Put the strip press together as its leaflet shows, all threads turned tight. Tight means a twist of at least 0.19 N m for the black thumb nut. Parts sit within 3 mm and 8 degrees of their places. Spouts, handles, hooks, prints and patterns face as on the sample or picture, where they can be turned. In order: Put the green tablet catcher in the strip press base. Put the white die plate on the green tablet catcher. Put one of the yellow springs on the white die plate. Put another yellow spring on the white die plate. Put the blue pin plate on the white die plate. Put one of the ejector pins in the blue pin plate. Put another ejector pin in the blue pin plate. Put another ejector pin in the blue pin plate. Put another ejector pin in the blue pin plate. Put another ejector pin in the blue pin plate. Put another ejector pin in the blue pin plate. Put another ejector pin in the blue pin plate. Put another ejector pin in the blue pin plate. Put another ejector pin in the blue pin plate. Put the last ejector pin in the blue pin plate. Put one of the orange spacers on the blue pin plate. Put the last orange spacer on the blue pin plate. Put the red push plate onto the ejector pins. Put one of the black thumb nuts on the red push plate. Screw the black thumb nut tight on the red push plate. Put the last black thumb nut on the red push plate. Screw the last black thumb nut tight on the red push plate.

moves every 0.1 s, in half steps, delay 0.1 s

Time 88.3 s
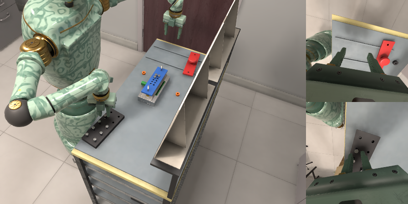C551 R456728416500600500600500495024e396674375 L534712543500600498591500459065e502675606

R498520501
R498518501
R500512500
R500508500
hold
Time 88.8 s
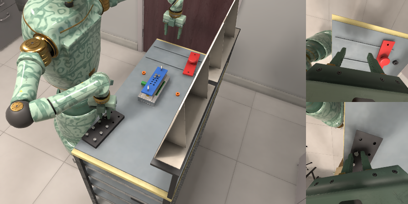C551 R456732416499600500600501495024e396675375 L534712543500600498591500459065e502675606

hold
R498500501500500500486
hold
hold
R498498501500500500497
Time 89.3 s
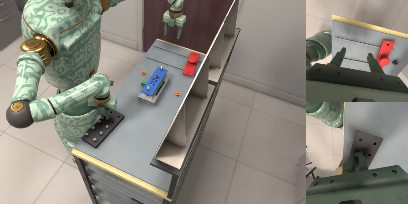C551 R456733416499600500600501495012e396675375 L534713543500600498591500459065e502675606

hold
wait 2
R499484498
R501470502
R515464514500496500500
R533462528500492500500
